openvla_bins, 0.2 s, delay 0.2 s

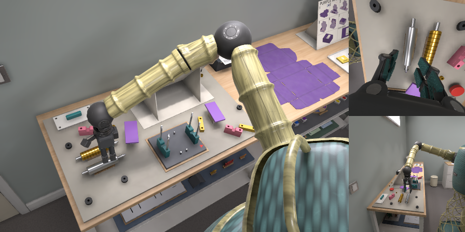R -263 141 1112, -9 62 78, -38 -74 55, 52. Base. Camera 1097, 10 -62 -78

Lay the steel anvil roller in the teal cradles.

121 135 134 129 122 120 118 128 128 128
